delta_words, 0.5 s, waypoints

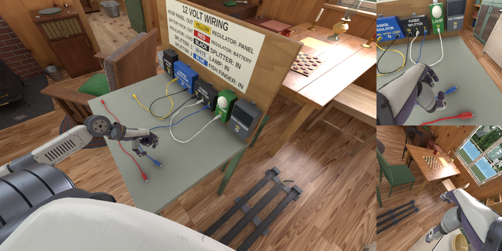R 601 61 69, 0 100 0, 41 0 91, 96, tips 15 -12 123, 21 106 124, 4 106 125, -13 107 122, -28 104 102. L -155 566 330, 33 87 -36, -68 -4 -73, 16, tips 17 -25 106, 17 -69 107, 6 -44 74, -10 -40 66, -21 -39 59. Base. Head 24 50. Camera 621, 0 77 64, 100 0 0

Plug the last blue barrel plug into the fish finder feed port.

R away 1 tipaway 0 L right 3 down 23 near 12 cw 7 tipright 3t500500499i500500500m500500500r500500500l500500500 B500500500 E500500
